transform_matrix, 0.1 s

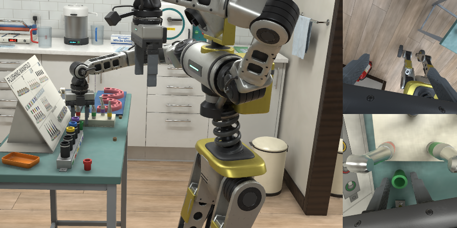R 415 -450 36, 0 0 -100, -100 2 0, 39. L 338 272 389, 0 0 -100, 0 -100 0, 110. Base. Camera 595 1270 626, -30 -91 -30, -95 30 5
right matrix: -0.020 -1.000 0.002 0.415 -1.000 0.020 -0.002 -0.450 0.002 -0.002 -1.000 0.036; gripper: 0.039
left matrix: 1.000 0.001 0.001 0.338 0.001 -1.000 0.000 0.272 0.001 0.000 -1.000 0.389; gripper: 0.110
base: 0.000 0.000 0.000

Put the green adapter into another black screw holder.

right gripper: 0.000
